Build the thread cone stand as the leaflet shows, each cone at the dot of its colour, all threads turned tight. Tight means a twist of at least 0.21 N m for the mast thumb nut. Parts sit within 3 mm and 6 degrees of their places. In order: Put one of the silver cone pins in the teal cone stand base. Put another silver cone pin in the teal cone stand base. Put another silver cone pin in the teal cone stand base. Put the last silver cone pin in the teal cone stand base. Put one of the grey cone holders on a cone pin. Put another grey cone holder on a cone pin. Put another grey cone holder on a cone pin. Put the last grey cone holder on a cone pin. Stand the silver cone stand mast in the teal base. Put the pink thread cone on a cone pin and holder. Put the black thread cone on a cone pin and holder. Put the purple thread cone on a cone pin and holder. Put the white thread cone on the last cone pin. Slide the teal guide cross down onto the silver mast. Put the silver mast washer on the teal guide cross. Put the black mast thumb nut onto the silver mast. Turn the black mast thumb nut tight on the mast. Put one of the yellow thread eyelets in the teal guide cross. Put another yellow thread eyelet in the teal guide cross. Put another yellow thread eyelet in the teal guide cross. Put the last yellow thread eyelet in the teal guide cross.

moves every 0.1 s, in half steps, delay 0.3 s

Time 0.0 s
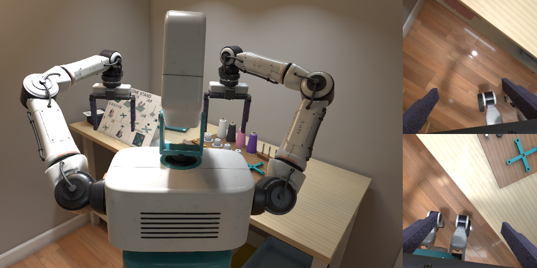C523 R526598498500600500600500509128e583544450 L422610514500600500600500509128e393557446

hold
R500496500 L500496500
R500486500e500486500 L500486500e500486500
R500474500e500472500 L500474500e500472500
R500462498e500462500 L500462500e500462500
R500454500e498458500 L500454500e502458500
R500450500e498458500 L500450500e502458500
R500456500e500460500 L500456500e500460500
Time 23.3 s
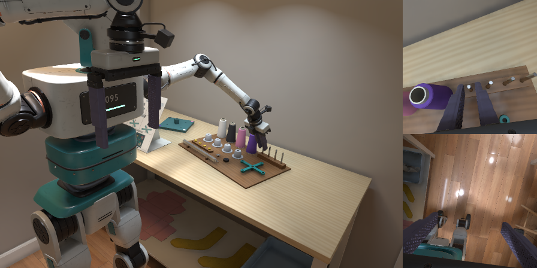C523 R467561392500600500443500418128e394507380 L589656593538588528559500419022e501556585

hold
hold
hold
L500472500
L498440500
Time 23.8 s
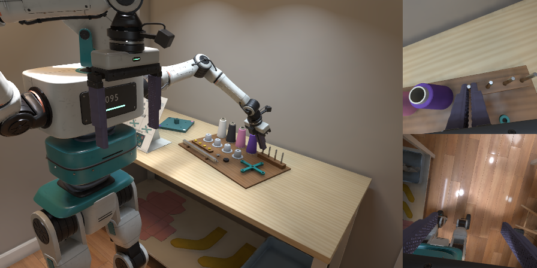C523 R467561392500600500443500418128e394507380 L589657593538588528559500419006e501556585

L496410504
L487396513
L470394530500496502500
L451404549500492502500
L434428568500484500500
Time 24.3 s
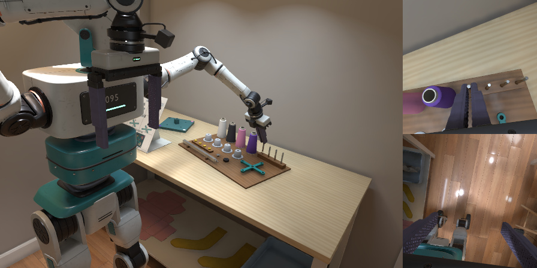C523 R468561392500600500443500418128e394507380 L588645594539588528559499419007e499545583

L419456584500478500500
L413480589500478502500
L411494591500480502500
L411500591500480502500
L411500591500480502500
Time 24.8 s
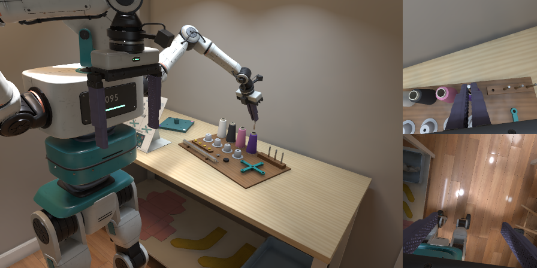C523 R467561392500600500443500418128e394507380 L573622609536588532567499426007e484526583

L411500591500480502500
L411500591502480500500
L411500591502480500500
L411500589500480502500
L411498589500480502500
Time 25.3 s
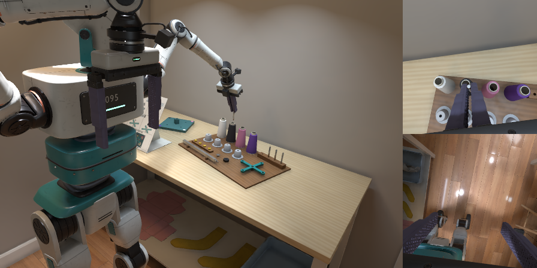C523 R467561392500600500443500418128e394507380 L548622635528588537580499440007e470522587

L411500591502480502500
L411500591502480500500
L411500589500482500500
L411500589500482502500
L411502591502480502500
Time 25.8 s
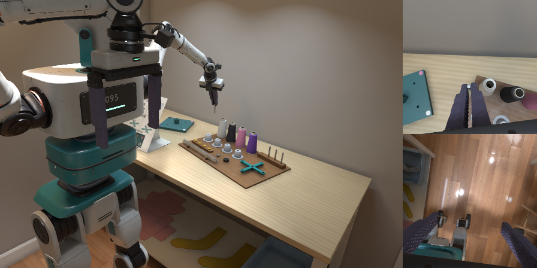C523 R467561392500600500443500418128e394507380 L523622660521588542590500457007e458525592

L413514589502478500500
L417530584502478500500
L426556574502482502500
L441580561502486500500
L464596540
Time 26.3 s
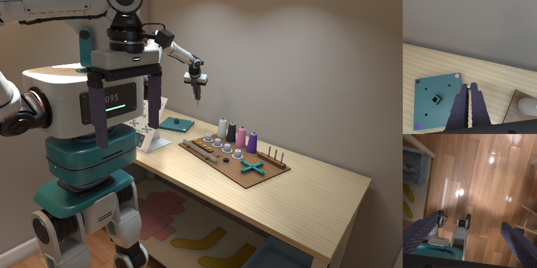C523 R467561392500600500443500418128e394507380 L498623685512589545597499475007e449537598

L481598523
L493578510e506570508
L502556502e504552504
L502530500e504526502
Le502506500
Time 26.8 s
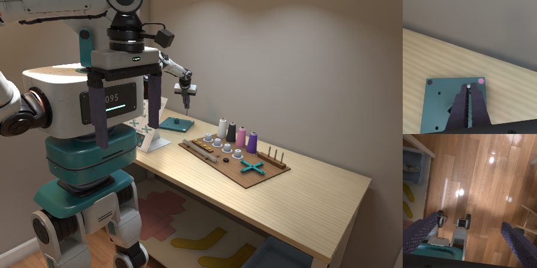C523 R467561392500600500443500418128e394507380 L484645700508588546599499485007e451560604

hold
hold
hold
L498502496
L496504494
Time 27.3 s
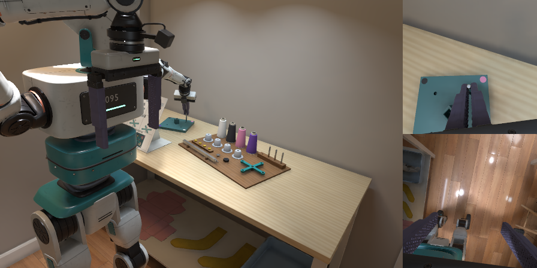C523 R467561392500600500443500418128e394507380 L484653700507588547599500485007e451567604

L494506498
Re498500500 L496508500500500502500e494512500
L500510500e496518500
L500510500
L500510500
L500508500
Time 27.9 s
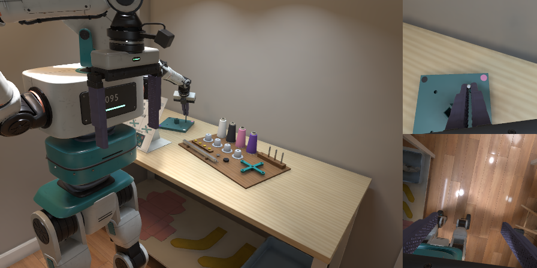C523 R467561392500600500443500418128e394507380 L483654699507588547599500484007e450567604

L500508500
L500508500
L500506500
hold
hold
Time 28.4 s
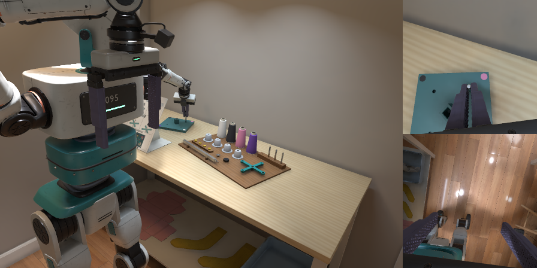C523 R467561392500600500443500418128e394507380 L483657699507588547599500485007e450570604

L500502500500500500515
hold
hold
hold
hold
hold
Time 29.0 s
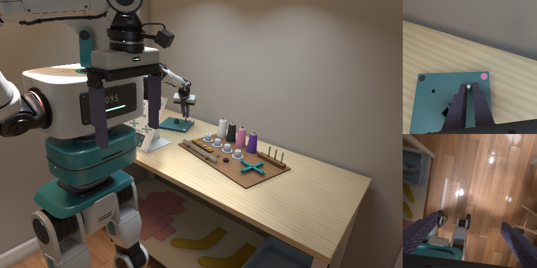C523 R467561392500600500443500418128e394507380 L483658699507588547599500485022e450570604

L500472500
L504446496
L514442469500506500500
L532452438500512500500
L545470412500518500500
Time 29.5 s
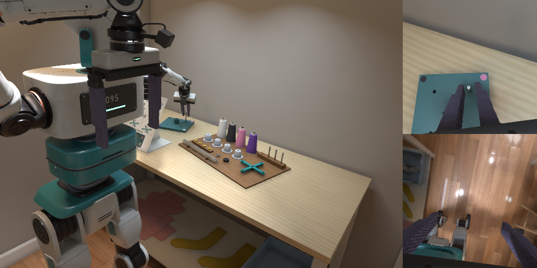C523 R468561392500600500443500418128e394507380 L483654699507588547599501485022e449568604

L554490395498520500500e485422481
L556498387498522500500e499432482
L558500387498522500500e513434479
L559500385498522500500e523440477
L559500385498522500500e525450479
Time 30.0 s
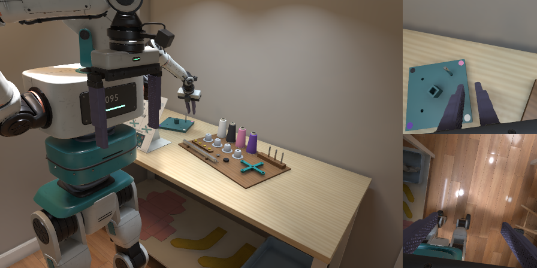C523 R467561392500600500443500418128e394507380 L494645678513588546596501471022e444546601

L559500385498522498500e519462481
L558500387498524498500e511478489
L562500389498524500500e506492496
L568500392498522500500e514502501
L580500400498522500500e526512505
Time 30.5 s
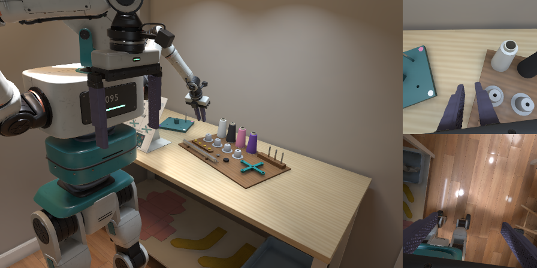C523 R467561392500600500443500418128e394506380 L510644646523588542587501451022e450530595

L589500411500524500500
L599502421500526500500
L606502432498524500500
L612500440498524500500e564536506
L613500444500524498500e562544505
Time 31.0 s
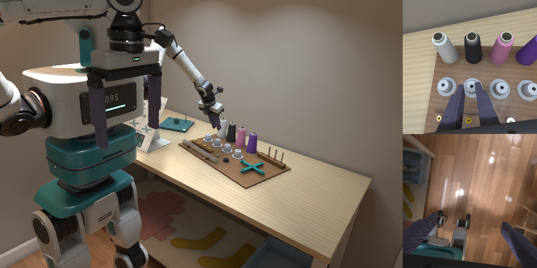C523 R467561392500600500443500418128e394507380 L532644618531588535574501433022e456531595

L615500444500524498500e564548502
L613500444500524498500e564552498
L613498444500524498500e564558494
L613498446500524498500
L607500448500522498500
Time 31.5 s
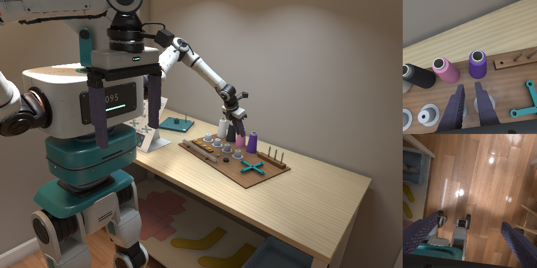C523 R467561392500600500443500418128e394507380 L563644601538589527556501417022e474541596

L595502453500520498500
L568510468500514498500
L539520482500508498500
L518514493
L506504498
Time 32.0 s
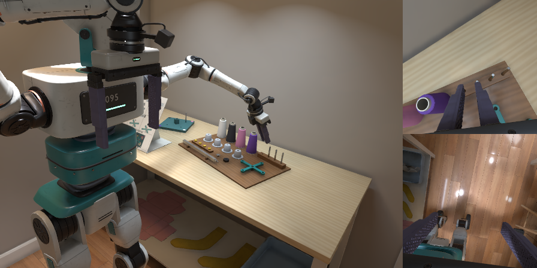C523 R468561392500600500443500418128e394506380 L592644587543589518538500408022e492559592

hold
hold
hold
hold
hold
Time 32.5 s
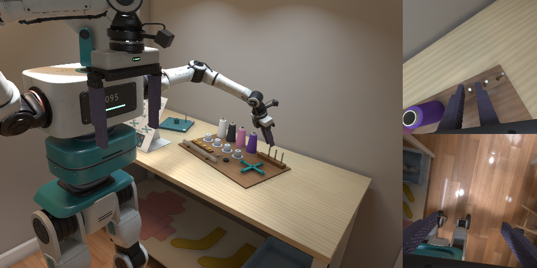C523 R467561392500600500443500418128e394506380 L595647585544588517536500407022e496564590

L500498502
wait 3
L500504500
L498508500
L498510500
L498510500
L498512500
L500512498
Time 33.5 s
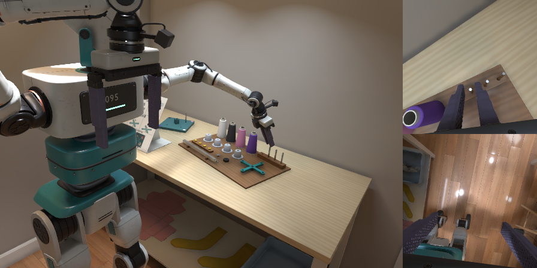C523 R467561392500600500443500418128e394506380 L595648586544588517536500407022e496564590

L500510500
L500510500
L500510500
L500512498
L500512498
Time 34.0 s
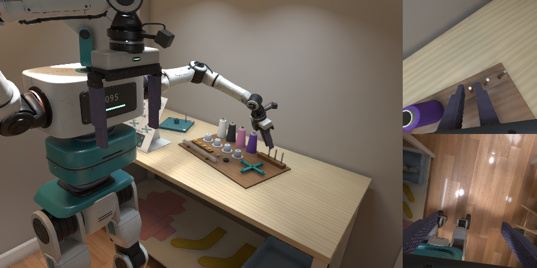C523 R467561392500600500443500418128e394506380 L595651586544588517536500407022e497564589

L500510500
L500510502
L500512500
L500512500
L500510500
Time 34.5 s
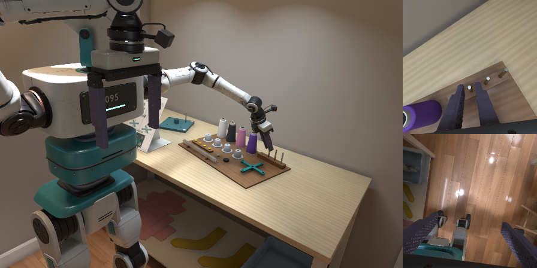C523 R467561392500600500443500418128e394506380 L595654586544588517536500407022e497565589

L500508500
hold
hold
L500500500500502500478
hold
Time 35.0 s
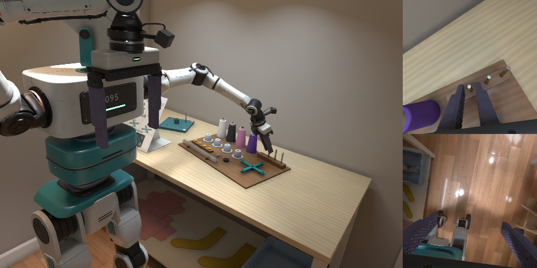C523 R467561392500600500443500418128e394506380 L595656586544588517536500407022e498567588

hold
hold
hold
hold
hold
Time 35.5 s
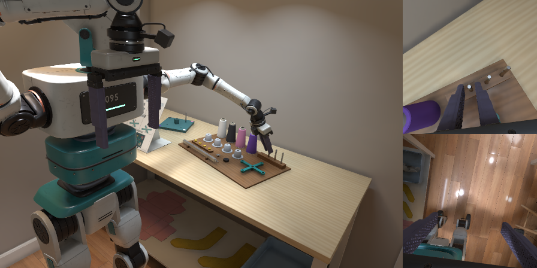C523 R467561392500600500443500418128e394506380 L595657586544588517536500407022e498567588

hold
L500472500
L496442502500498500500
L477422511500494502500
L453420521500490502500
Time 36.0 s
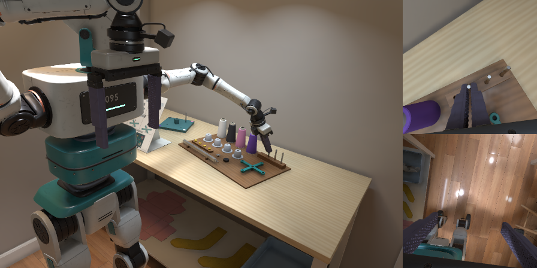C523 R467561392500600500443500418128e394506380 L595657586544588516536500407006e498567588

L422448538500484500500e434434528
L395482548500476500500
L385498554500474500500
L383500556500474502500
L383502554498472502500e430446504
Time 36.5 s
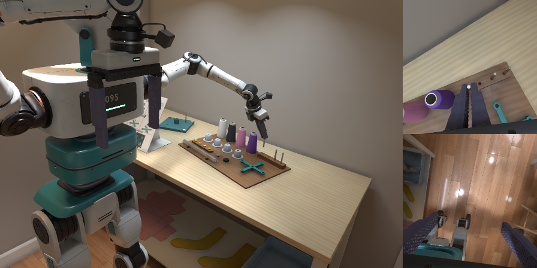C523 R468561392500600500443500418128e394507380 L584639591542588521543500410007e487554594

L383502554498472502500e428454502
L383500554500474502500e430456496
L383500554500474502500e430460492
L383500554500474502500e430466490
L385500556500474502500e433470488
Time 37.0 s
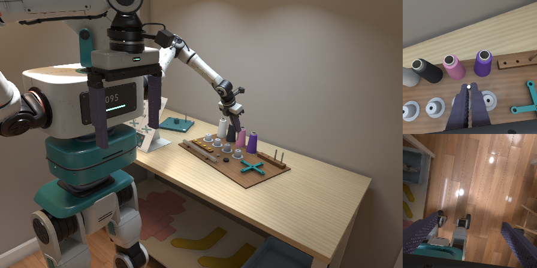C523 R467561392500600500443500418128e394507380 L552639606536588530565500424007e467537596

L388500564500472502500e439476487
L394500572500472502500e445482485
L405500581500474500500e459484486
L413502591500474500500e497470480
L420502600500474502500e549458475
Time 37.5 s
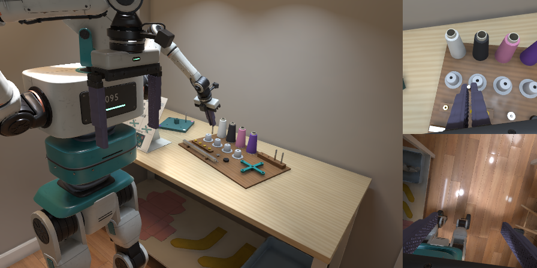C523 R467561392500600500443500418128e394506380 L520639622527588538582500443007e447527593

L428500602500474502500e577466478
L434496608502474502500e540498500
L434494612504474500500e477534525
L432498608502474500500
L430500606500474500500
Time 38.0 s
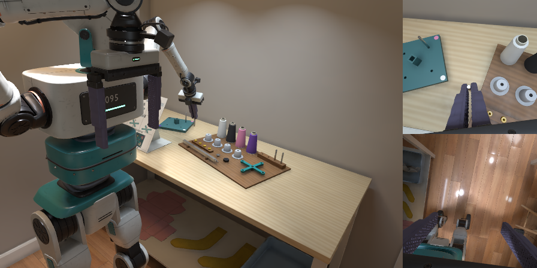C523 R467561392500600500443500418128e394507380 L496639647516589543594500465007e451520588

L432500604500474500500
L434500604502474500500
L434502602502476502500
L436506601502476502500
L449528583502480500500e515602527
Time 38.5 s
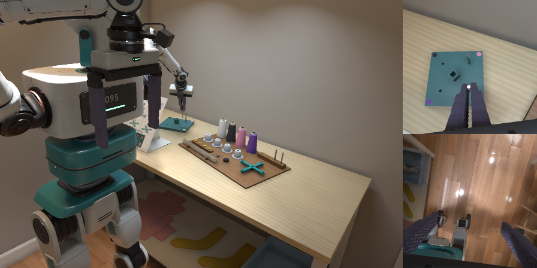C523 R467561392500600500443500418128e394507380 L477638678505589546599500489007e440534596

L460552564502484500500
L476558539502490502500
L493554516
L500536504e510544501
L500514500500498500500
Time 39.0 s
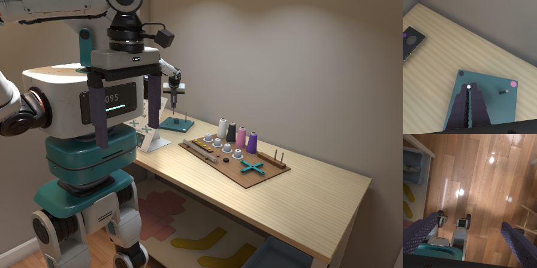C523 R467561392500600500443500418128e394507380 L461645703496589546600500509006e443561603

hold
hold
hold
hold
hold
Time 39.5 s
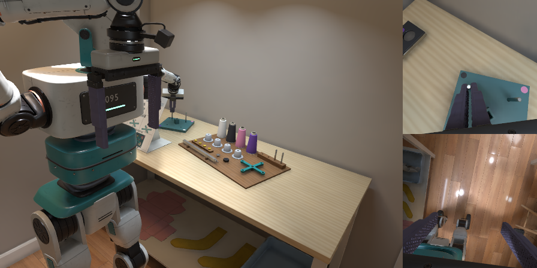C523 R467561392500600500443500418128e394507380 L460652705494588547599500511007e446571604

L500502498
hold
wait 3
L502504504
L504508506500502500500
L504510504
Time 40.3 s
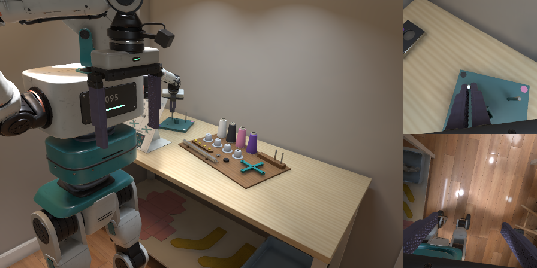C523 R467561392500600500443500418128e394507380 L460653705494588547599500511007e446571604

L500508502
L500508502
L500512500
L502516500
L502502500
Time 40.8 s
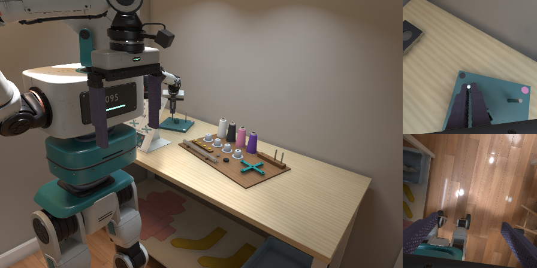C523 R467561392500600500443500418128e394507380 L460654706495588547599500510007e448574604

hold
L500502500
hold
hold
hold
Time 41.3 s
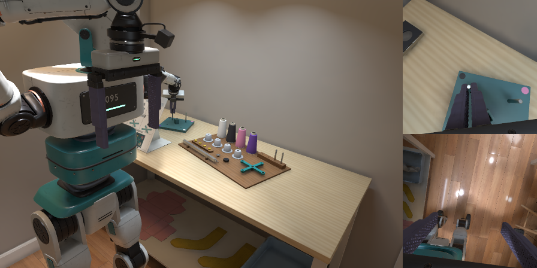C523 R467561392500600500443500418128e394507380 L460654706495588547599501510007e449574604

L500504498500500500500
hold
L500506498
hold
hold
L502508500
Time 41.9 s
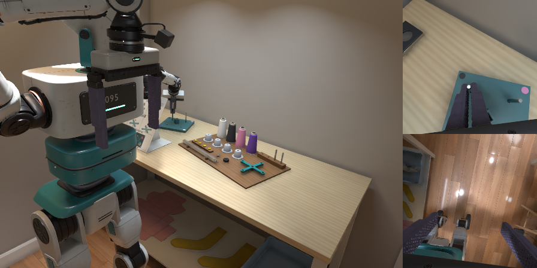C523 R467561392500600500443500418128e394506380 L460654706495588547599500510007e448574604

hold
L502508498
L500508496
hold
L500508498
L498508500
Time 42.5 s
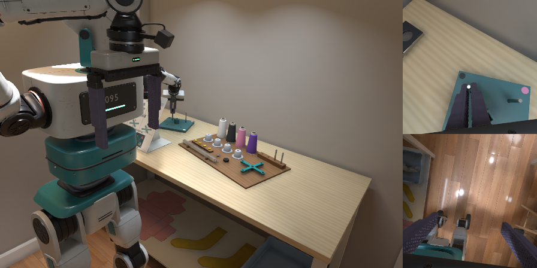C523 R467561392500600500443500418128e394506380 L460654706494588548599501511007e448574604

hold
L500508500
L500508502
hold
L502508502
